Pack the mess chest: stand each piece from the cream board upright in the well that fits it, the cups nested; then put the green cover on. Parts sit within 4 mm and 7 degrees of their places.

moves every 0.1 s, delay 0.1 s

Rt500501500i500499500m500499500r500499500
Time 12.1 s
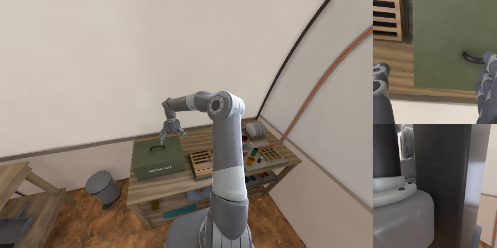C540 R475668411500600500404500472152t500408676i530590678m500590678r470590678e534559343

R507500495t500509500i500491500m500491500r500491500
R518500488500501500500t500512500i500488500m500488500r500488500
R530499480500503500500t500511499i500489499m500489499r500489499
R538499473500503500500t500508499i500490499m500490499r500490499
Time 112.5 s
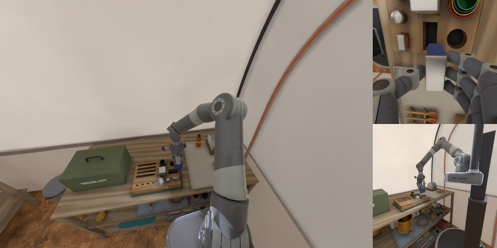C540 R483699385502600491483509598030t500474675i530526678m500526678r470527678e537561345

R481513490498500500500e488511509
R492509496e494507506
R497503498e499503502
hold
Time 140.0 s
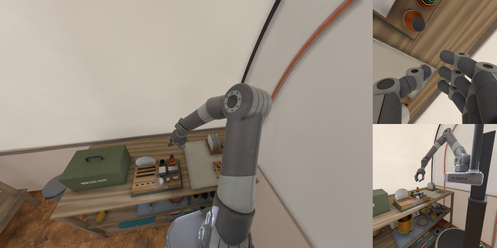C540 R484677407479591535431461561012t500482675i530517678m500516678r470517678e542546328

R547500517500486498500e551518503
R549501519500485498500e554523502
R551501519499485498500
R551501519499485498500
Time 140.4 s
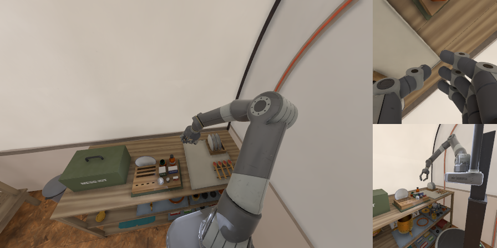C540 R505677415475592530418463545012t500482675i530517678m500516678r470517678e563553329

R551501519500485498500
R551501519500485498500
R551502519500486498500
R550503519500486498500
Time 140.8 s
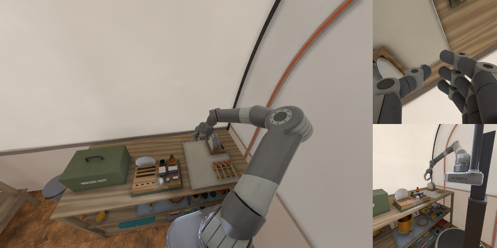C540 R528678424471593523410466526012t500482675i530517678m500516678r470517678e582565329

R550504519500485498500
R550504520500485497500e517530507
R550505520501485497500e512530511
R550507520500485498500
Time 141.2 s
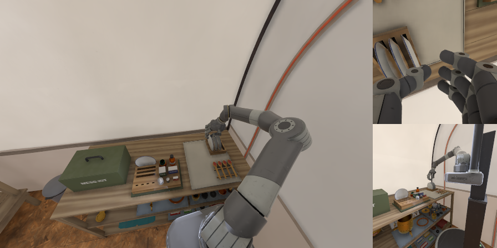C540 R547679431470594517405468507012t500482675i530517678m500516678r470517678e591578331

R548510520500485498500
R546514521500486497500
R537517518501488497500
R521518512501492498500
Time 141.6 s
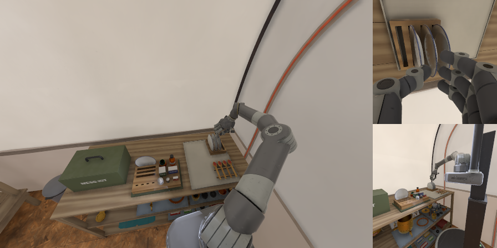C540 R571684441469595509406471484012t500482675i530517678m500516678r470517678e592592338

R509514506500496499500
R502507503
hold
R501500500501500499500
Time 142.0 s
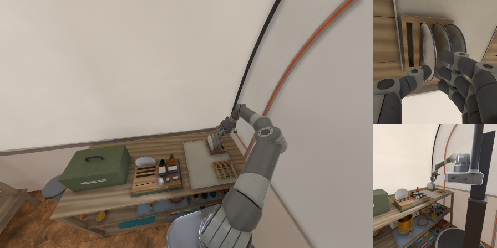C540 R575690444469595507407472479012t500481675i530517678m500516678r470517678e590599343

hold
hold
hold
R497507501
R494515502
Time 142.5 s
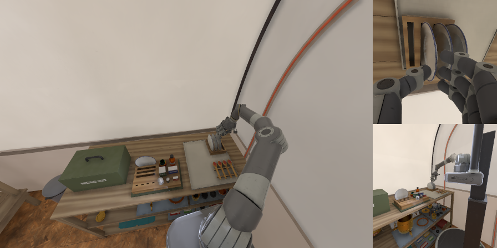C540 R575690444470595508406472478012t500481675i530517678m500516678r470517678e590599343

R493518503
R494515502t500503500i500496500m500496500r500496500
R497509501500501499500m500495500
R498505500t500504500i500496500r500496500
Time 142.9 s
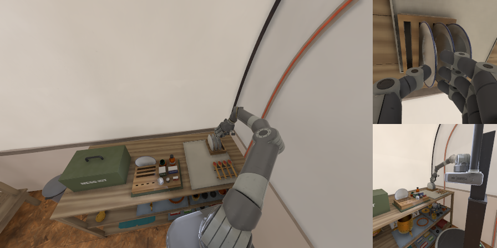C540 R572696444470595508406472478011t500482675i530516678m500516678r470516678e589602344

R499502500500500500500t500504501i500495500m500495500r500495500
Rm500495500
Rt500499500i500495500m500500499r500495500
Rt500503499i500499500m500497499r500499500
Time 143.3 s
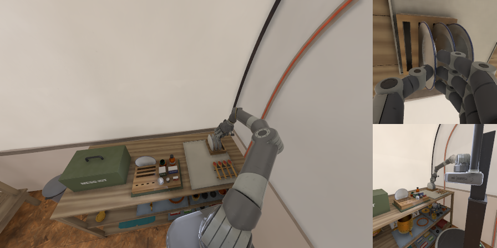C540 R572698445471595508406473479003t500485676i530511678m500512678r470511678e589603345

Rt500510495i500497498m500494497r500497498
Rt500517492i500494496m500490496r500494496
R500498500t500518491i500492496m500489496r500492496
R500486500
R500471500t500516493m500489496e501487495
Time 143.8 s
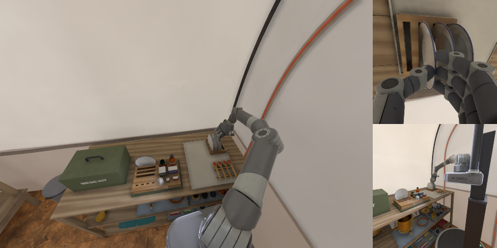C540 R572697445471595508406473479000t500488675i530508677m500511678r470508677e589603345

R500456500
R500449499
R499445500
R497446499
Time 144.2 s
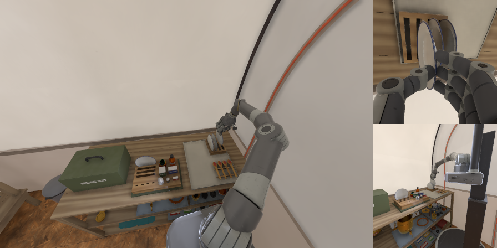C540 R572678445471595508406473479000t500488675i530508677m500511678r470508677e588594342

R489451495500503501500
R477457490500507501500e500470484
R465467485499510501500
R457477481500512502500
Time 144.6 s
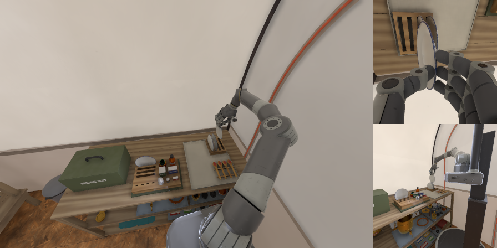C540 R565657442471595511405472486000t500488675i530508677m500511678r470508677e586581337

R453486480500514502500
R452490479500514503500
R450493478500514503500
R450496478500515503500e490475483
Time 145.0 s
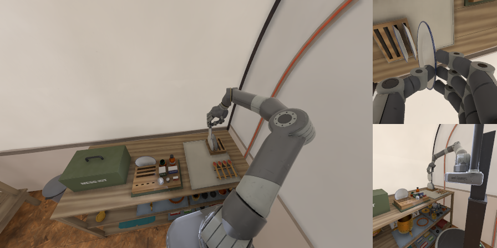C540 R545651433471594517405469506000t500488675i530508677m500511678r470508677e585567328

R450497478500515502500e487477486
R451498479500514502500e482476488
R451499479500514503500m500488494
R450500478500515503500
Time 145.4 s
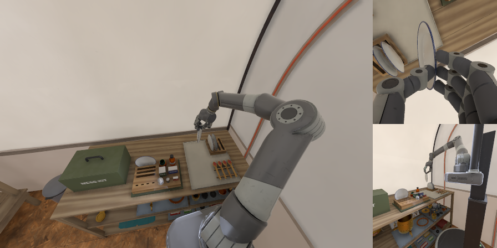C540 R523651423473593524409467526000t500488675i530508677m500511678r470508677e578556321

R450500478500515502500
R450499479500514502500
R450499479500514503500
R451499479500515503500
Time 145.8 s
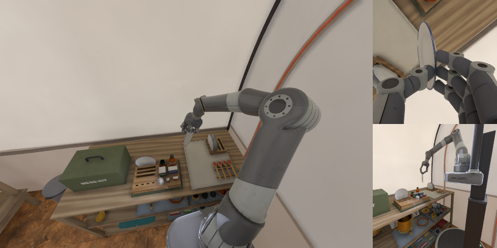C540 R501651414476592530419464546000t500488675i530508677m500511678r470508677e564545317

R450499479500515502500e460484492
R449499478500515502500
R451499479500514502500
R453499480501514502500e464492494
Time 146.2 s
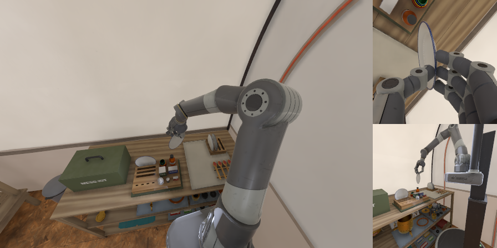C540 R479651404480592535432462563000t500488675i530508677m500511678r470508677e546537313

R453500480501514502500e467495497
R453501480500514502500
R452501480500514502500
R452502479500514502500
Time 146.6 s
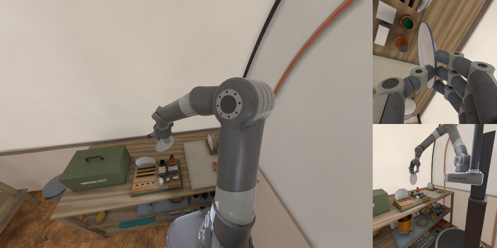C540 R458651396485591539448460575000t500488675i530508677m500511678r470508677e531535311

R452504479500514502500
R451506479500514502500
R451510480501514502500e466512512
R452515480501514502500
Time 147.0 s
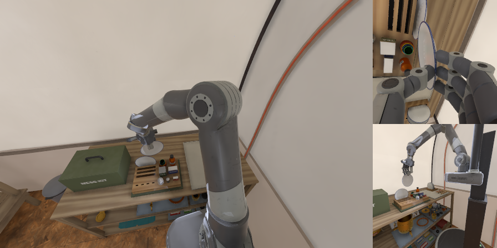C540 R437653386492591541466459585000t500488675i530508677m500511678r470508677e516537313

R459525483500512502500
R468535486500509502500
R481544492501506501500
R493549497501502501500
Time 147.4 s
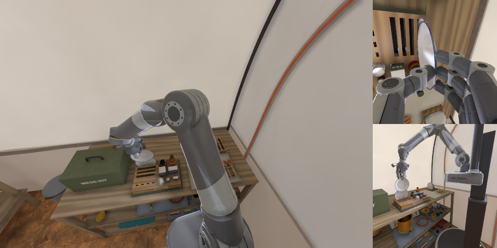C540 R421666379497591542482458589000t500488675i530508677m500511678r470508677e500545320

R500543499
R502530500
R502516500
R502507500e500504505
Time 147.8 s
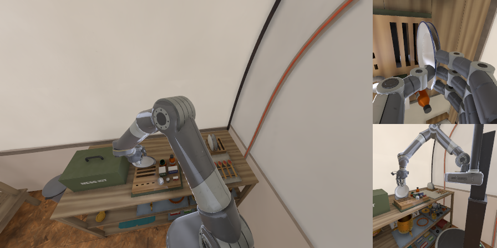C540 R420683379497590543483457589000t500488675i530508677m500511678r470508677e491553325

hold
hold
R500499500
hold
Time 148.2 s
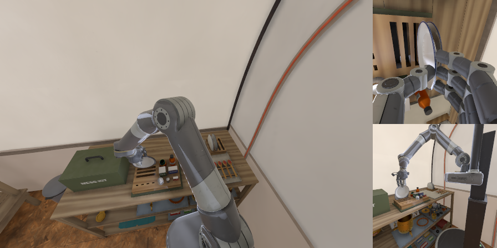C540 R420684379496590543483457589000t500488675i530508677m500511678r470508677e491554326

hold
R501501500
R502503499500501500500
R502507499
R501510500m500487495r500494498
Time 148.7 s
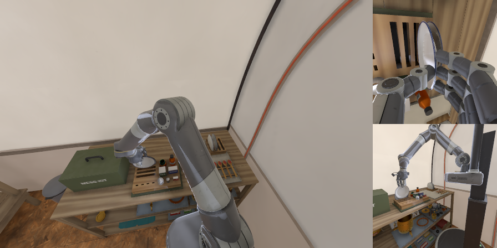C540 R420684379496590543483457589000t500488675i530508677m500511678r470508677e491554326

R500514500
R500517500
R500517501
R500515502
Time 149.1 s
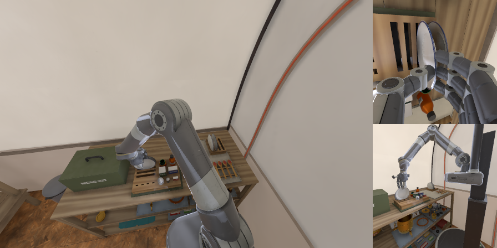C540 R421690379497590543484457589000t500488675i530508677m500511678r470508677e488557328

R500511502
R500508501
hold
R501501500
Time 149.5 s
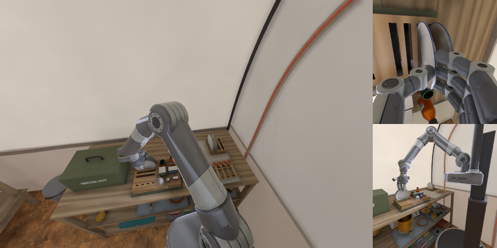C540 R420696380497590543484457589000t500488675i530508677m500511678r470509677e486560330

hold
Ri500494498m500487494r500493497
R500501500t500514493m500488494r500494497
Rt500506497i500497499m500494498r500497499
Rt500499500i500500499m500501500r500501500
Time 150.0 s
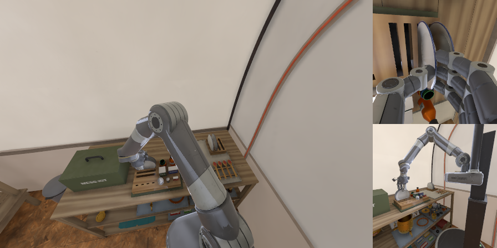C540 R420696380497590543484457589000t500488675i530508677m500511678r470508677e486560330

Rt500498500i500502500m500502500r500502500
Rt500497500i500503500m500503500r500503500
Rr500503500
Rr500502500
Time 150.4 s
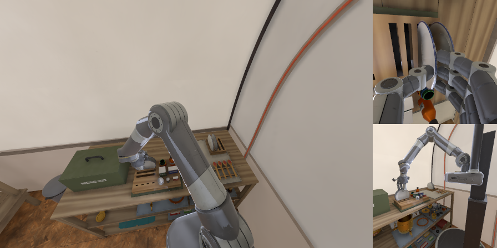C540 R421696380497590543484457589004t500486675i530511677m500513678r470511677e486560330

Ri500502500m500501500r500502500
Rt500499500i500502500r500502500
Rt500498501i500503501
Rr500502501
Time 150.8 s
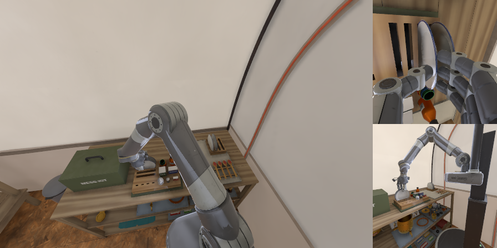C540 R421696380497590543484457589007t500484675i530513677m500515678r470514677e486560330

R501489498
R502476495
R515469499500496500500i500501500
R533470507499491499500t500498500i500502500m500501500r500501500
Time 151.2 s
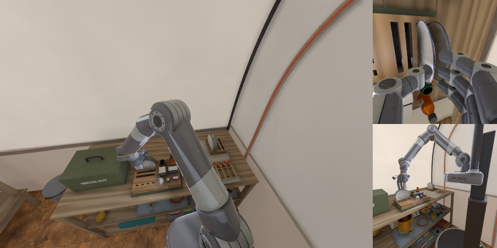C540 R421690379496590543483457589009t500483676i530514678m500515678r470515678e488557328

R547477515499487498500i500502500m500502500r500502500e544476495
R551485519499485498500e545481497
R552491520499485498500e542485498
R552493521500485498500e541488498
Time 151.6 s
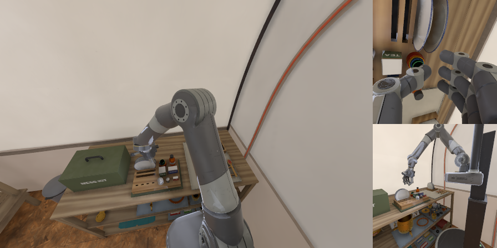C540 R441680385490591541464458584012t500482676i530516678m500517678r470517678e505546325

R552495521500485498500
R552496521499484498500
R550497521499485498500e537497500
R547498520500486498500e533499500
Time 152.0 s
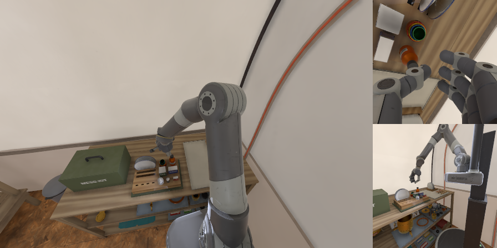C540 R464678395483591538445460573012t500481676i530516678m500517678r470517678e523542324

R544499519500486498500e536502503
R545499519500486498500e540506505
R546499520500486498500e543509505
R547500520500486498500e544512504
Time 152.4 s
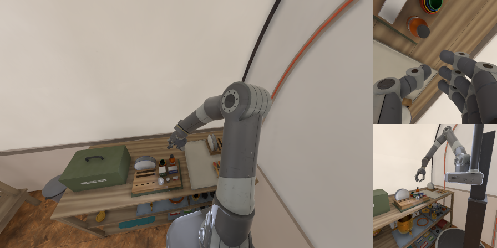C540 R483678403479592534430461560012t500481676i530516678m500517678r470517678e539543325

R547500520500486498500e546516504
R548500521500485498500e551521505
R550501522500484498500
R551502522500484498500
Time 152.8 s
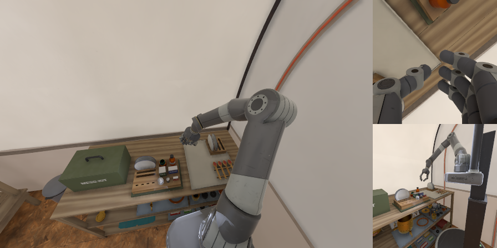C540 R502677411475592529419463545012t500481676i530516678m500517678r470517678e560550327

R551502522500484498500
R551502523500484498500
R551503523500484498500
R551504523500484497500
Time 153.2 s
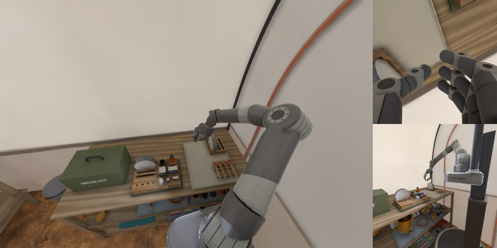C540 R527678422471593522409466522012t500481676i530516678m500517678r470517678e580563329

R550504523500484497500
R550506523500484497500
R549508523500484498500
R548511524500484498500e507537517
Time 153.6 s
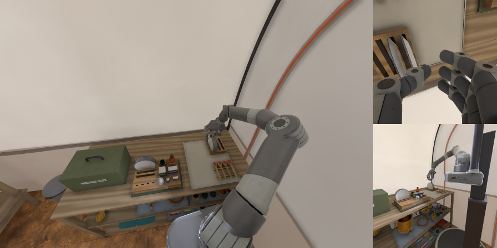C540 R549681432469594514405469499012t500481676i530516678m500517678r470517678e589577332

R545515523501485497500
R531518518501489498500
R515518512500493498500
R505512506
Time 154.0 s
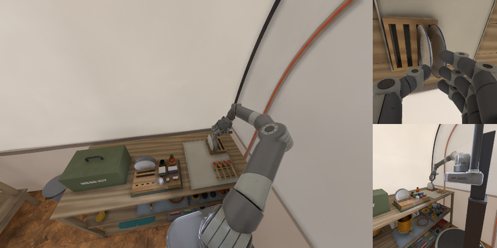C540 R564686440469595508406471481012t500481676i530516678m500517678r470517678e590592340

R501505502501499499500
hold
hold
hold
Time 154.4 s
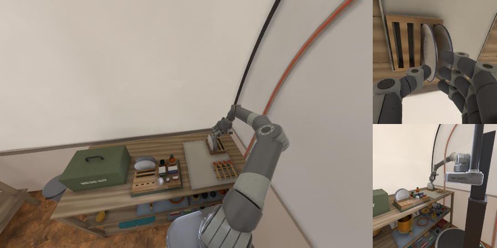C540 R566690442470595508406472478012t500481676i530516678m500517678r470517678e589595342

hold
R497507501
R494515503500501499500
R493518503
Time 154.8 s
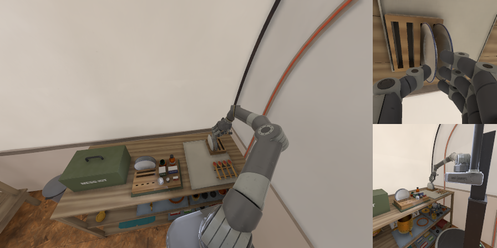C540 R565692442470595508406472479012t500481676i530516678m500517678r470517678e589595343

R495514502t500504500i500496500m500495500r500495500
R498509500t500505500i500495500m500494500
R499505500t500505500i500495500m500494500r500494500
Rt500505500i500495500m500494500r500494500
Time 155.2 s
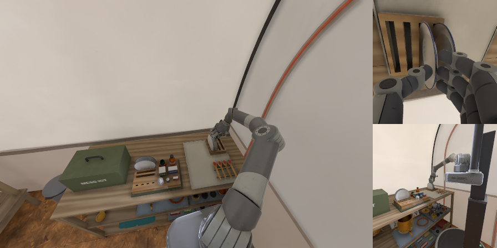C540 R563697443471595508406473479005t500485676i530513678m500513679r470513678e588598344

Rt500501500i500495500m500499500r500494500
Rt500503499i500499499m500497498r500498499
Rt500510496i500497498m500493497r500496498
Rt500517492i500494497m500489496r500494496
Rt500518491i500492497m500488495r500492496
